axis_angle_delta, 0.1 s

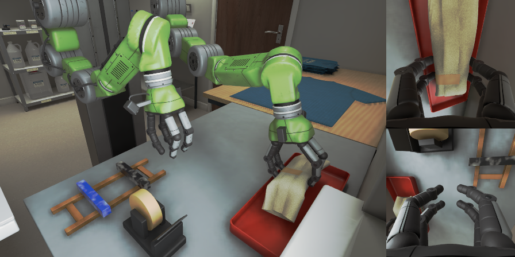R 501 -163 125, 23 0 -97, -97 0 -23, 25, tips 19 -21 147, 18 20 147, -18 20 147, -18 -20 147. L 735 25 69, 34 1 -94, 94 1 34, 60, tips 18 39 147, 18 -38 146, -18 -38 146, -18 39 147. Base. Camera 849 -459 425, -60 64 -48, 72 69 1

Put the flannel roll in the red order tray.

right position: 0.0 0.0 0.0; gripper: 2.5; thumb: 0.0 0.0 0.0; index: 0.0 0.0 0.0; middle: 0.0 0.0 -0.1; ring: 0.0 0.0 0.0
left position: 1.7 0.1 -1.6; rotation: -0.15 -0.96 -0.23 0.8; gripper: 4.5; thumb: 0.0 -2.3 -0.5; index: 0.0 3.5 -1.0; middle: 0.0 3.4 -1.0; ring: 0.0 -3.4 -0.9
base: 0.0 0.0 0.0
